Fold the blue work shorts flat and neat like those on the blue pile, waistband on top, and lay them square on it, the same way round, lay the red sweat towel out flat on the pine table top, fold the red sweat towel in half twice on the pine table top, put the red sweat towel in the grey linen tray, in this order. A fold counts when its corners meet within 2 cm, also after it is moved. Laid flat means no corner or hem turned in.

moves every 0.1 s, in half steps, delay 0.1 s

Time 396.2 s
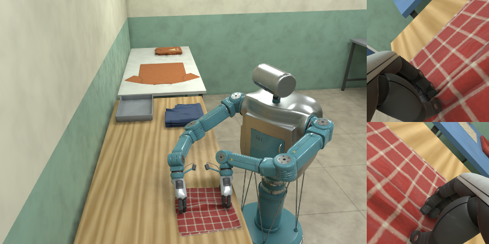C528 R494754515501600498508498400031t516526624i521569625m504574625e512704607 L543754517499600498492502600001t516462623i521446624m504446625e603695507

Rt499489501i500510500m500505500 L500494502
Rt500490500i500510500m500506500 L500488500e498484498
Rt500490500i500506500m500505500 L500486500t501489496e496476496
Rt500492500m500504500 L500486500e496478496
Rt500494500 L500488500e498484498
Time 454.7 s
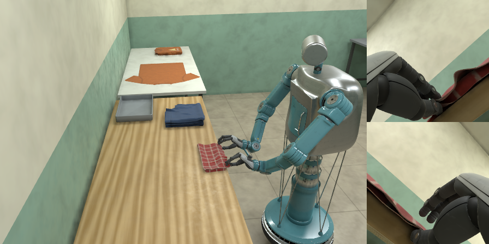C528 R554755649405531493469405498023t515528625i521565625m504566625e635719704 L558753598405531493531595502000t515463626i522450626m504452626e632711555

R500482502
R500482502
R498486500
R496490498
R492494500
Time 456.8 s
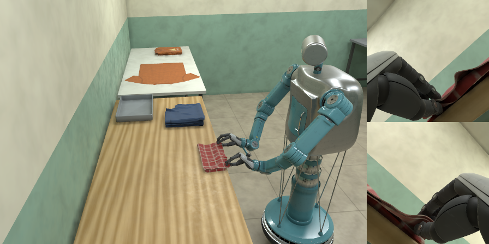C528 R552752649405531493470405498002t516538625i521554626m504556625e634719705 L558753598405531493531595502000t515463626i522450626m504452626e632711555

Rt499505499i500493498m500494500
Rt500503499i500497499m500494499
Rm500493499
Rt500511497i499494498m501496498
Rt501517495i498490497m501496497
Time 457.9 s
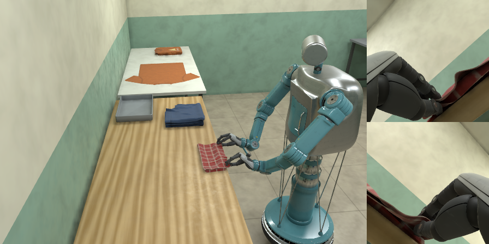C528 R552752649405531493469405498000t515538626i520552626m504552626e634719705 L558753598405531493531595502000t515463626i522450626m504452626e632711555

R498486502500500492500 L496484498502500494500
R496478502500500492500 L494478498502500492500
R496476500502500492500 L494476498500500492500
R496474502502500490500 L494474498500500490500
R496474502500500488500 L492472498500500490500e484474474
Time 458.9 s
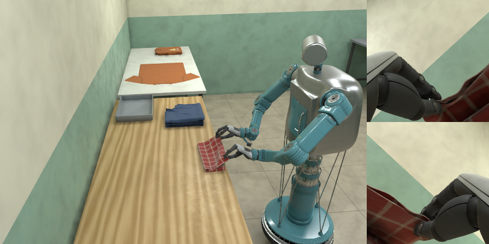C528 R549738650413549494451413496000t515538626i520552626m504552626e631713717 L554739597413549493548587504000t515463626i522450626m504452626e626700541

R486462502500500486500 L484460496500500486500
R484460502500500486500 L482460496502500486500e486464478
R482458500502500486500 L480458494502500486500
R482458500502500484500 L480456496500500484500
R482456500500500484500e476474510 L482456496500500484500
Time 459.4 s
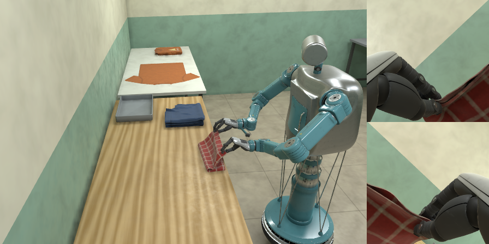C528 R545728650421561494439421495000t515538626i520552626m504552626e628708721 L550728596420560494560580504000t515463626i522450626m504452626e623691535

R482454500500500486500e474472508 L482456496502500486500
R484454500502500486500e474474506 L484454496502500486500
R488454502502500486500e476476506 L486454496500500486500
R492452502500500486500e478474504 L490452496500500486500
R496454502500500486500 L494452496502500486500
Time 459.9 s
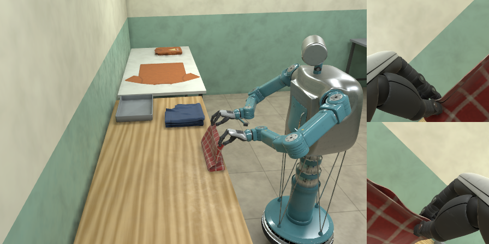C528 R542716650430571494429430495000t515538626i520552626m504552626e621701723 L546716595429571495570571505000t515463626i522450626m504452626e620682531

R498452502502500488500 L498452498502500486500
R500452500502500488500 L500452498500500488500e490462492
R500452502500500488500 L500450498500500488500
R502454502500500488500 L500452498500500488500
R502452500502500488500 L502454498500500488500
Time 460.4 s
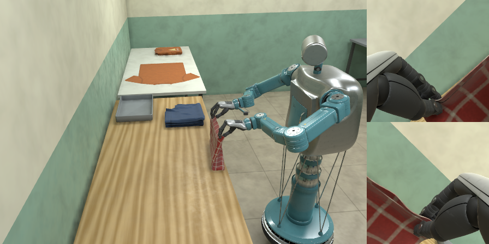C528 R542703650439579495421438494000t515538626i520552626m504552626e616694723 L546703595438579496578562506000t515463626i522450626m504452626e618672528

R502454500502500490500e478470496 L502454498500500490500
R502456500500500490500e480470496 L502454498500500490500
R502460502500502490500e482474496 L502458498500500490500
R504460502500502492500 L504460500500498492500
R504464502500500494500 L504464500500498494500
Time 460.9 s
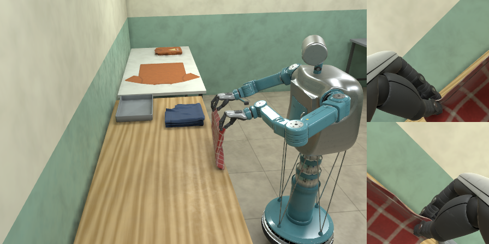C528 R544692650446584496416446494000t515538626i520552626m504552626e610687721 L547691594446584496584554506000t515463626i522450626m504452626e617664528

R506466502500500494500 L506466500500500494500
R510468500502500494500 L508466498500500494500
R512470500502500494500 L512470498500500494500e498474500
R514474502500500496500 L514472500500500496500
R514476504500500496500 L516476500500500496500
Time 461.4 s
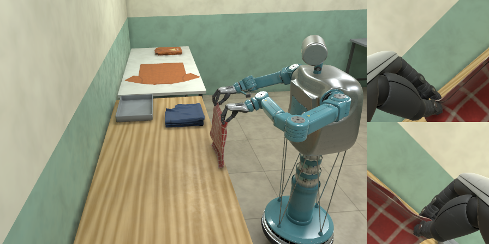C528 R546684650451587496413450493000t515538626i520552626m504552626e607683720 L550683595450587496586550507000t515463626i522450626m504452626e617658527

R514478502 L516478500500500496500
R516480500500500496500 L514480500500500496500
R514482502 L514482500
R512484502500500498500 L512486502500500498500
L506492500
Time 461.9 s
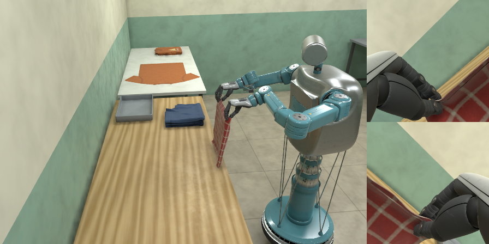C528 R550678651453588496412453493000t515538626i520552626m504552626e606681719 L554678595453588497588547507000t515463626i522450626m504452626e617656527

L502496500
hold
hold
hold
hold
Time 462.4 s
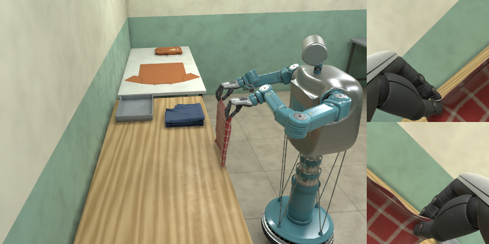C528 R551678651453588496412453493000t515538626i520552626m504552626e606680719 L555677595453588497588547507000t515463626i522450626m504452626e617655527

hold
hold
hold
hold
hold
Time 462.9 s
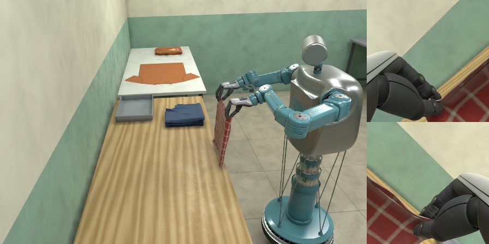C528 R551678651453588496412453493000t515538626i520552626m504552626e606680719 L555677595453588497588547507000t515463626i522450626m504452626e617655527

hold
hold
hold
hold
hold
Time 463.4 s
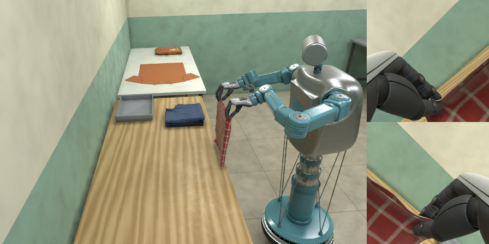C528 R551678651453588496412453493000t515538626i520552626m504552626e606680719 L555677595453588497588547507000t515463626i522450626m504452626e617655527

hold
hold
hold
hold
hold
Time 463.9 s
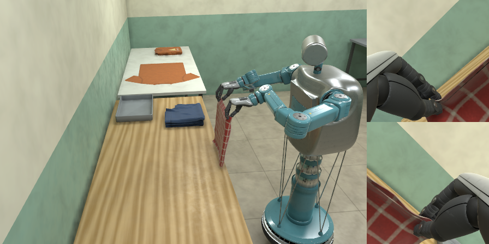C528 R551678651453588496412453493000t515538626i520552626m504552626e606680719 L555677595453588497588547507000t515463626i522450626m504452626e617655527

hold
hold
hold
hold
R506498502500500496500 L506500500500500496500
R512498502502500494500 L512500500500500494500
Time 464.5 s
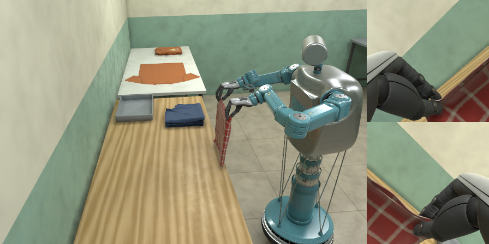C528 R551678651454589496412454493000t515538626i520552626m504552626e606680719 L555677595454589497588546507000t515463626i522450626m504452626e617655527

R516498500502500492500 L514498500500500492500
R516500500500500492500 L516500500500500492500
R516498502500500492500e496490500 L516500500500500492500
R516500502500500492500e496488500 L516498502500500492500
R516500502500500492500 L516498502500500490500
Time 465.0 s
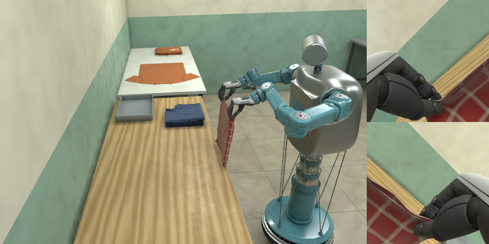C528 R556678651460592497408460493000t515538626i520552626m504552626e605678719 L560677596460592497592540507000t515463626i522450626m504452626e617654527

R516500502502500490500 L516500500500500490500
R514500500502500490500 L514500500500500490500
R514500500500500490500 L514500500500500490500
R512500500500500492500 L512500500500500492500
R510502502502500492500 L510502500500500492500
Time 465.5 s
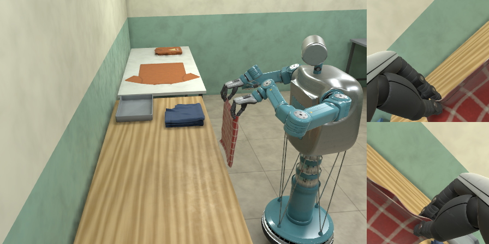C528 R560678651469595497405468493000t515538626i520552626m504552626e604678717 L564677596469595498595531507000t515463626i522450626m504452626e617653527

R508508502502500492500 L510510500500500492500e500494502
R508516500500500492500 L508516500500500492500
R506522500500500494500 L506520500500500494500
R504524502500500494500 L504524500500500494500
R502526502500500494500 L502526500500500494500
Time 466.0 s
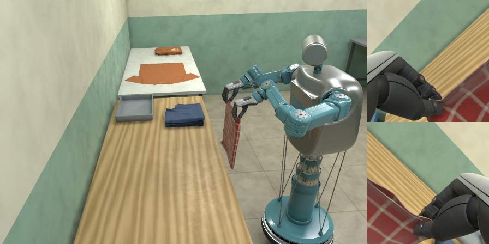C528 R562683651475597498404475492000t515538626i520552626m504552626e605679717 L566682596475597498597525507000t515463626i522450626m504452626e617654527

R500526500500500494500 L500528500500500494500
R496528500 L496528500500500496500
R496526500500500496500 L496526498500500496500
R496516500 L498516498
L498506500
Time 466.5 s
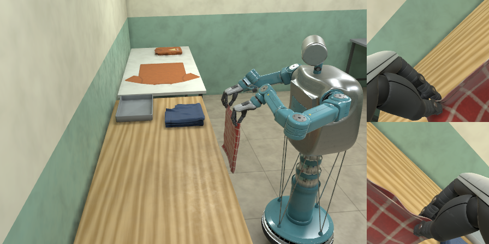C528 R561689651479598498403479492000t515538626i520552626m504552626e606682718 L566688596479598498597521507000t515463626i522450626m504452626e617657527

hold
R502500502 L500500500
hold
R500500500
hold
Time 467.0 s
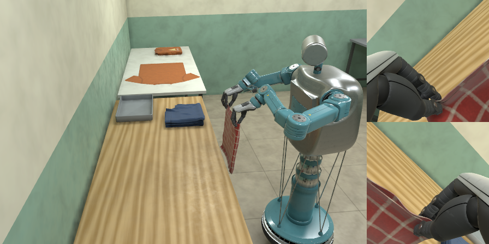C528 R562689652479598498403479492000t515538626i520552626m504552626e606683718 L565689596479598498597521507000t515463626i522450626m504452626e617657527

hold
hold
hold
hold
hold
